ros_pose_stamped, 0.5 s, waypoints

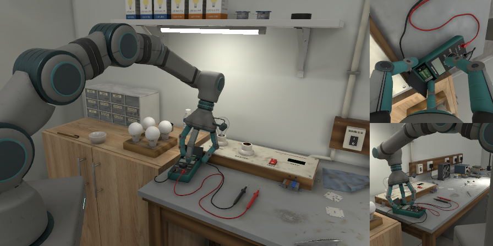R 514 387 45, -28 -16 -95, -96 6 27, 76, tips 0 -48 179, 42 24 179, -42 24 178. Camera 247 -525 498, 24 92 -32, 97 -24 2
pose: {position: {x: 0.5138, y: 0.3871, z: 0.0447}, orientation: {x: 0.684, y: -0.712, z: -0.040, w: 0.156}}
gripper: {position: 0.0764}
thumb: {thumb_x: 0.0000, thumb_y: -0.0479, thumb_z: 0.1786}
index: {index_x: 0.0415, index_y: 0.0241, index_z: 0.1788}
middle: {middle_x: -0.0420, middle_y: 0.0237, middle_z: 0.1784}

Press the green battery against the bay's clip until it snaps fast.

pose: {position: {x: 0.5178, y: 0.3802, z: 0.0429}, orientation: {x: 0.684, y: -0.712, z: -0.040, w: 0.155}}
gripper: {position: 0.0765}
index: {index_x: 0.0417, index_y: 0.0241, index_z: 0.1787}
middle: {middle_x: -0.0420, middle_y: 0.0238, middle_z: 0.1783}
